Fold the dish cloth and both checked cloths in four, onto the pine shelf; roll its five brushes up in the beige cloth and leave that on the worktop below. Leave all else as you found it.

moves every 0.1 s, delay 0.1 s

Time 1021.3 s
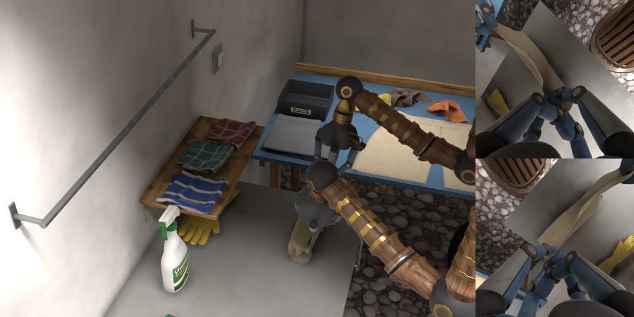C536 R571788621484597480406491532000t500490678i475500613m500507676r516500647e666755585 L555791568506591541594508468000t500504674i475500613m500486680r516500647e617755463

R498500500500500499500 L498499500
R498499500 L496499501
R497499500 L495499500
R497499500 L496500500
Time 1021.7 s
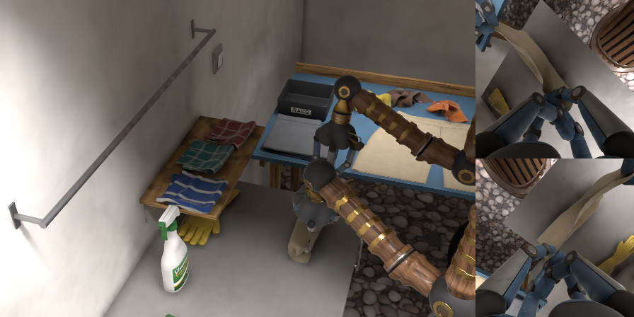C536 R570788621485597480406492532000t500490678i475500613m500507676r516500647e664755585 L554791568506591541594508468000t500504674i475500613m500486680r516500647e618755465

R497499499 L496500500
R497500499500500499500 L495499501499500499500
R496500500 L494500501
R496500501 L494500501
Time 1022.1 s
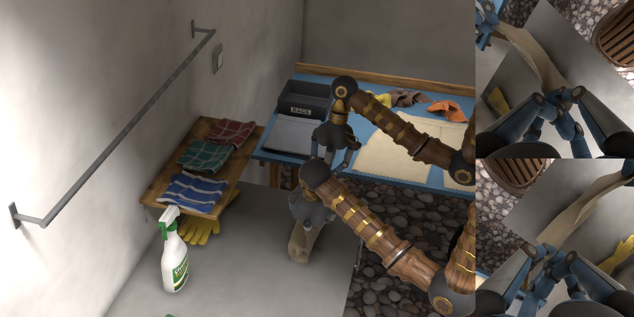C536 R568788621486597479405493532000t500490678i475500613m500507676r516500647e662755584 L551791569507591540594507468000t500504674i475500613m500486680r516500647e618755470

R496500500500500499500 L494500501
R496500500 L494501500
R495500500 L494501500500500499500
R495501500500500499500 L493500501
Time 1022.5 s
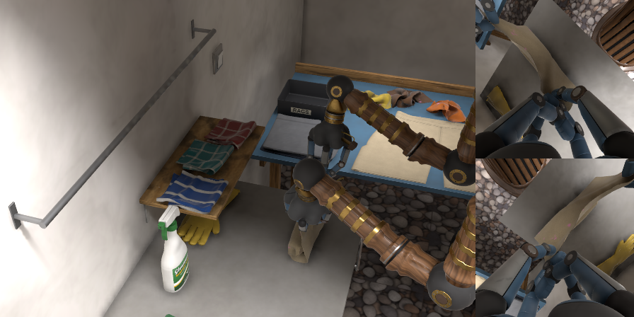C536 R566789622487597479405494532000t500490678i475500613m500507676r516500647e659755584 L548792570508591540594506468000t500504674i475500613m500486680r516500647e619755475

R495501501 L493500501
R494501501500500499500 L493501502499499500500
R494501501 L493501502e502498521
R494501501500500499500 L493502501500500499500e502497521
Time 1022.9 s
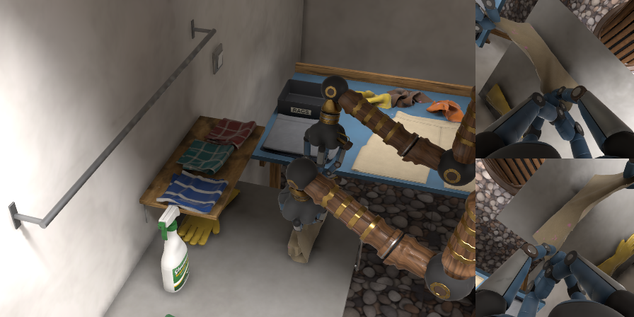C536 R563790623489597479405496532000t500490678i475500613m500507676r516500647e654755584 L545792571509591540595505468000t500504674i475500613m500486680r516500647e619754481

R494502501 L494503501e499496518
R493503501500500499500 L492503501499500499500e498496517
R493504502 L493503502e497496517
R492504502500501499500 L492504502
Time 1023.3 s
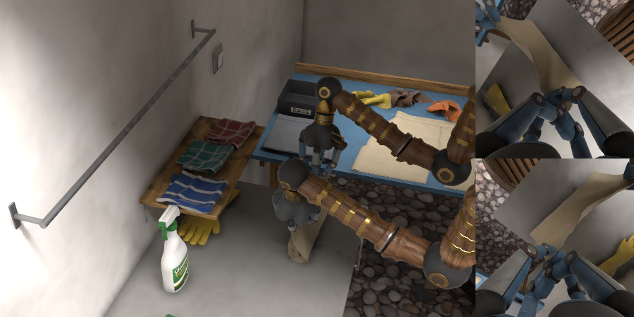C536 R559791624490597478405497532000t500490678i475500613m500507676r516500647e650754584 L541794572511591539595503468000t500504674i475500613m500486680r516500647e619753488

R492505501 L492505501500500500500
R492505501500500499500 L493505500500500499500
R493506501 L494505501
R494506501 L493505501499499499500
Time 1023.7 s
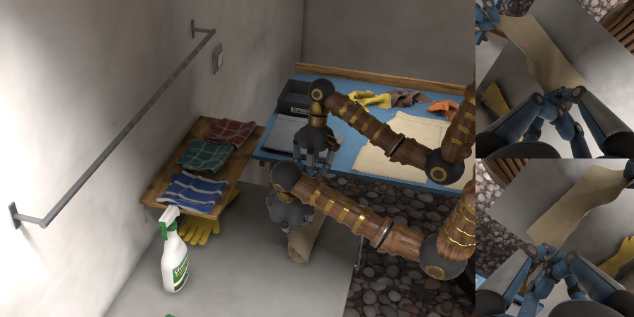C536 R556794625492597478405499532000t500490678i475500613m500507676r516500647e645754584 L538796573512591539595501468000t500504674i475500613m500486680r516500647e618751494

R494506501500500499500 L494506501
R494506501 L495505501
R494506501500500499500 L495506501500500499500
R494506501 L495506500
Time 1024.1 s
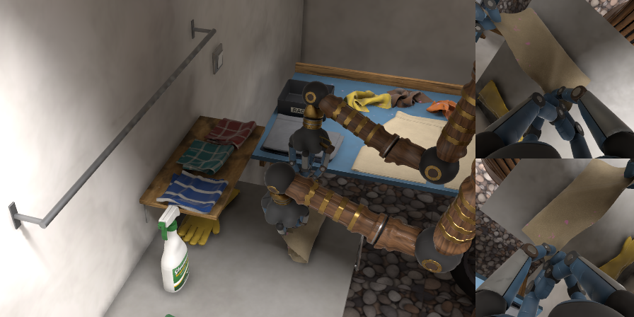C536 R553798627493597477405501532000t500491678i475500613m500507676r516500647e641753584 L535799574513592538595500468000t500504674i475500613m500486680r516500647e617750498

R494506501500500499500 L495506500
R496507500 L495506501499500500500
R496507500 L495506501499500499500
R496507501500500499500 L496506500500500499500
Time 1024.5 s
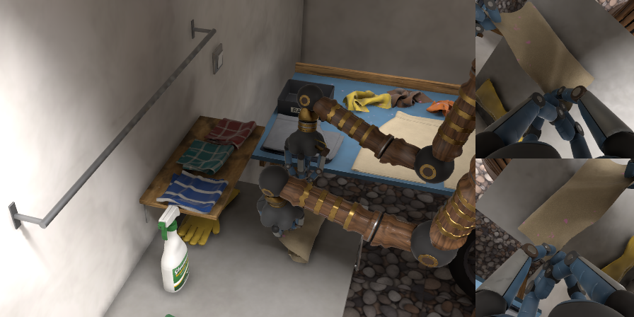C536 R550801627495597476405503532000t500491678i475500613m500507676r516500647e638752584 L532802575515592537595498468000t500504674i475500613m500486680r516500647e615749501

R496507501 L497506500
R497506500 L497506500500500499500
R498506499500500499500 L498506499
R499507499 L499506499
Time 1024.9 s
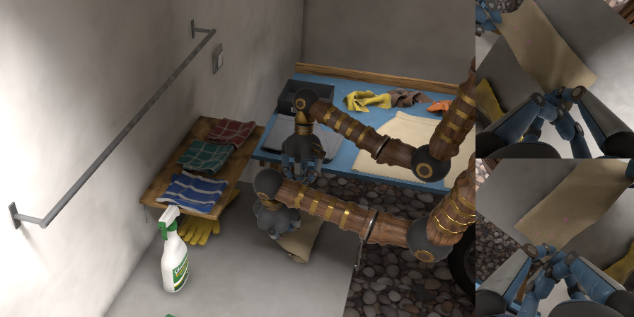C536 R548804628496597476405504532000t500491678i475500613m500507676r516500647e635751584 L530805576516591537595496468000t500504674i475500613m500486680r516500647e613747504

R499506499500500499500 L499506499499499499500
R499506499 L499505499
R498505500500500499500e491498497 L499505500500500499500
R499505500 L499506500
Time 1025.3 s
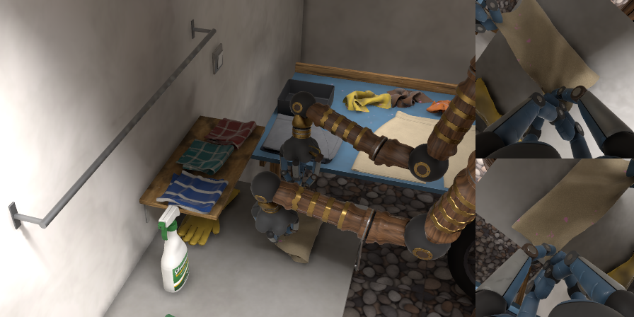C536 R548807628498597475405506532000t500491678i475500613m500507676r516500647e634751584 L530808576517591537595495468000t500504674i475500613m500486680r516500647e612747505

R499505498500500499500 L499505499500500499500
R500505499 L500504498
R500505499 L500504499
R501504499500500499500 L500504499500500500500
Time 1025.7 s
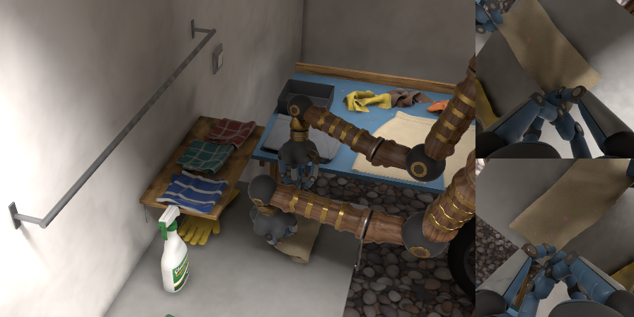C536 R547810628499597475406507532000t500491678i475500613m500507676r516500647e631751584 L529811576519591536595493468000t500504674i475500613m500486680r516500647e611746507

R501504499 L500504499500500499500
R500503499 L501503499
R500503499 L501502499
R500501499500500499500 L500501498499500500500
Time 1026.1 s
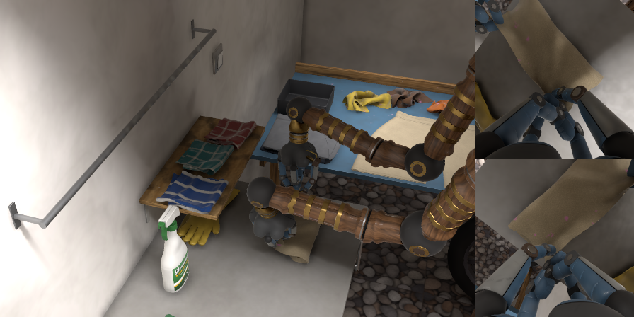C536 R547812629500597475406508532000t500491678i475500613m500507676r516500647e631750584 L529813576520591536594492468000t500504674i475500613m500486680r516500647e610746507

hold
L501499499500500500500
hold
hold
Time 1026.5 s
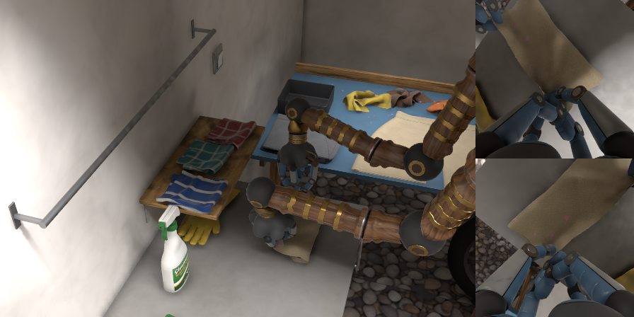C536 R547813629501597475406509532000t500491678i475500613m500507676r516500647e630750584 L529813576520591536594492468000t500504674i475500613m500486680r516500647e610746507

hold
R501499498
R501498498
hold
hold
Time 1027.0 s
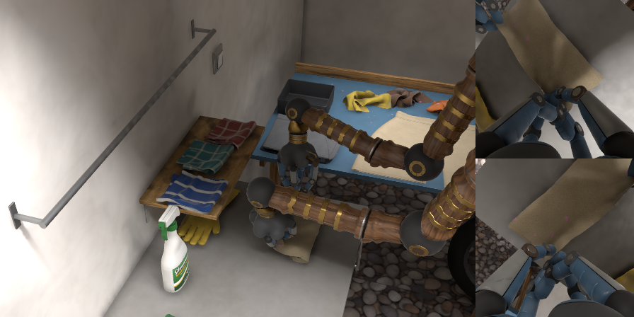C536 R547813628501597475406509532000t500491678i475500613m500507676r516500647e630750584 L529813576520591536594492468000t500504674i475500613m500486680r516500647e610746507

hold
hold
hold
hold
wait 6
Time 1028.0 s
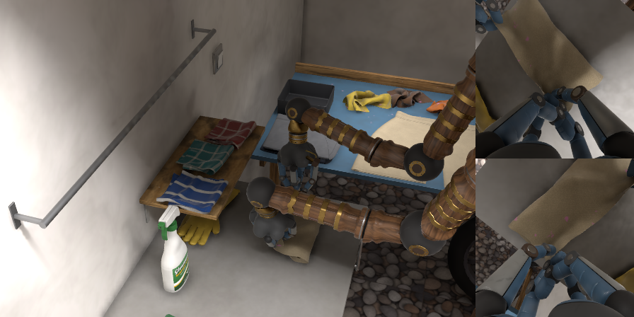C536 R547813628501597475406509532000t500491678i475500613m500507676r516500647e630750584 L529813576520591536594492468000t500504674i475500613m500486680r516500647e610746507

hold
hold
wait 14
R500503499 L500503498
R499506499500500501500 L500507498e497497506
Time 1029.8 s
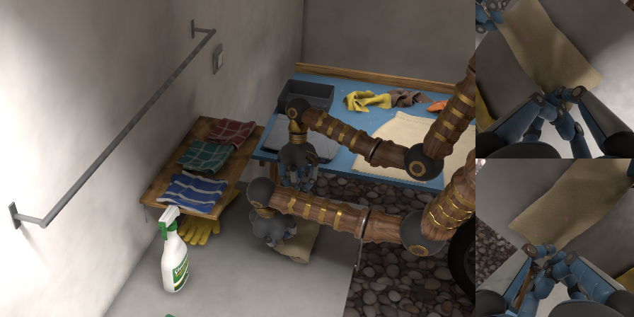C536 R547813628501597475406509532000t500491678i475500613m500507676r516500647e630750584 L529813576520591536594492468000t500504674i475500613m500486680r516500647e610746507

R498507499 L500508499
R499508499 L500507500501500500500
R499507499 L500507499
R499506499500501501500 L500507498
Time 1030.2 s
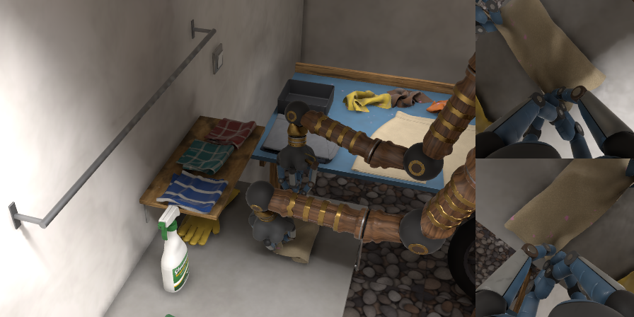C536 R546816629500597474406509532000t500491678i475500613m500507676r516500647e630750584 L528817576520591536594491468000t500504674i475500613m500486680r516500647e609745508

hold
hold
R500499498 L501499499
hold
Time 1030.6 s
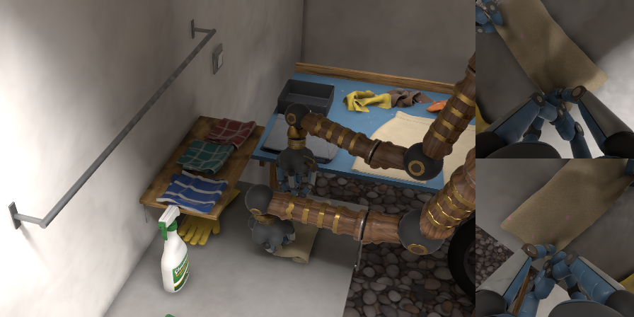C536 R545818629500597474406508533000t500491678i475500613m500507676r516500647e630750584 L528819576521591536594491468000t500504674i475500613m500486680r516500647e609745508

hold
R501499499
hold
Rt500504498m500506501
hold
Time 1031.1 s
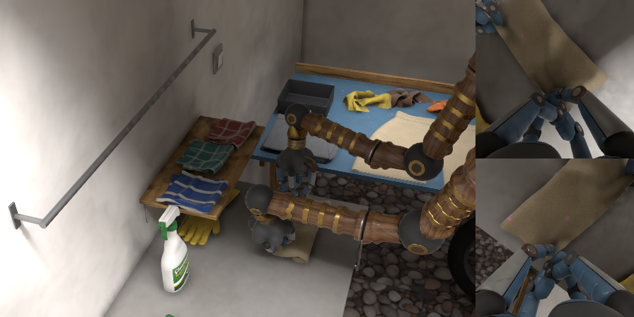C536 R545818629499597474406508533000t500491678i475500613m500507676r516500647e630750584 L528819576520591536594492468000t500504674i475500613m500486680r516500647e609745508

Rm500506501
Rm500506501
Rt500501499m500506501
Rt500501499m500506500
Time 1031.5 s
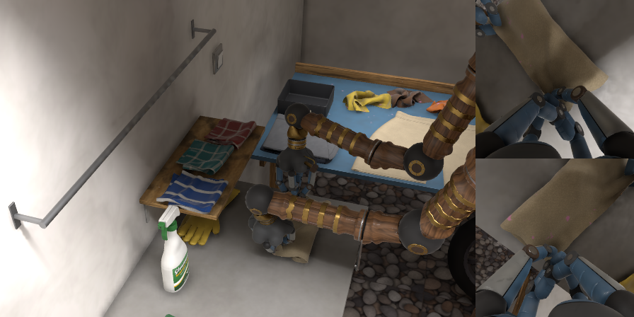C536 R545818629499597474406508533000t500494676i475500613m500514677r516500647e630750584 L528819576520591536594492468000t500504674i475500613m500486680r516500647e609745508

Rm500506500
Rm500506500
Rm500506500
Rm500506500
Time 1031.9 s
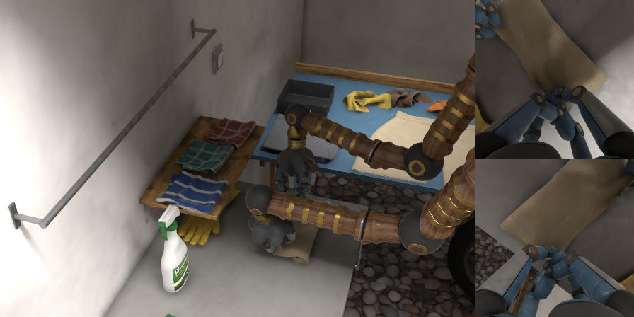C536 R545818629499597474406508533007t500495675i475500613m500522677r516500647e630750584 L528819576520591536594492468000t500504674i475500613m500486680r516500647e609745508

Rm500506500
Rm500506500
Rm500506500
Rm500507500 Lt500499500m500494501
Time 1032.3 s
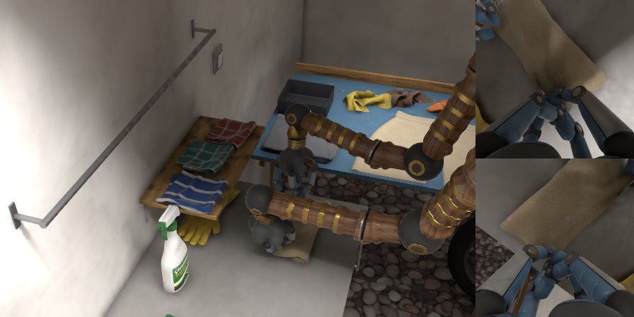C536 R545818629499597474406508533014t500495675i475500613m500528677r516500647e630750584 L528819576520591536594492468000t500504674i475500613m500486680r516500647e609745508

Rm500508501
Rm500509501
Rm500510502 Lt500501500m500494500
Rm500509501 Lm500494500
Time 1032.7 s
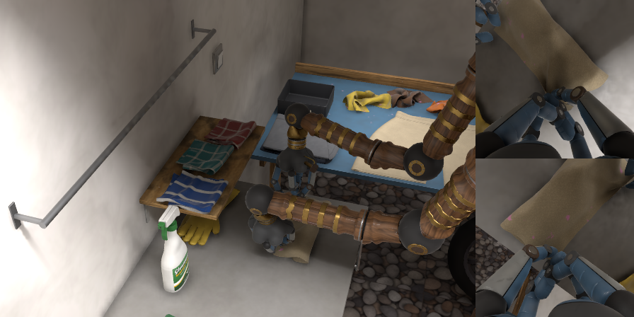C536 R545818629499597474406508533021t500495675i475500613m500536678r516500647e630750584 L528819576520591536594492468003t500503674i475500613m500481681r516500647e609745508

Lm500494500
Lm500494500
Lt500499500m500494500
Lm500494500
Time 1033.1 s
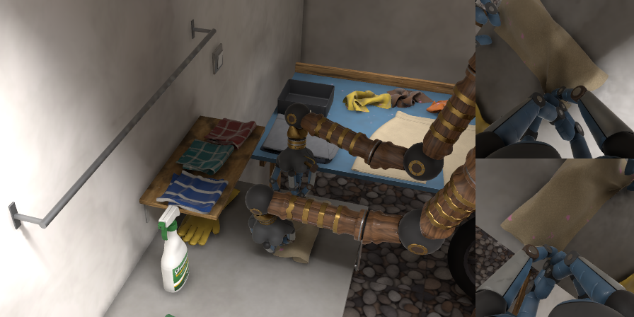C536 R545818629499597474406508533030t500495675i475500613m500545679r516500647e630750584 L528819576520591536594492468010t500504674i475500613m500474680r516500647e609745508

Lm500494500
Lt500500501m500494500
Lt500501500m500494499
Lm500494499
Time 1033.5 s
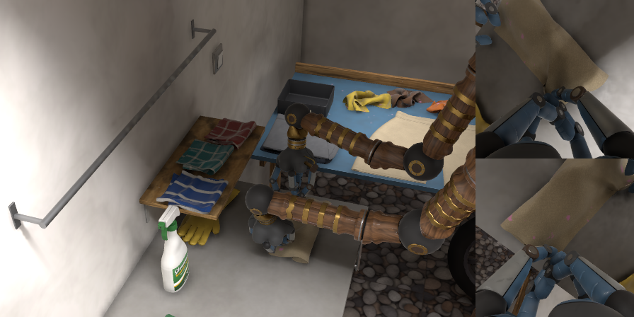C536 R545818629499597474406508533030t500495675i475500613m500545679r516500647e630750584 L528819576520591536594492468016t500503674i475500613m500467680r516500647e609745508

Lm500494499
Lt500499500m500494499
Lt500499500m500493500
Lm500494500
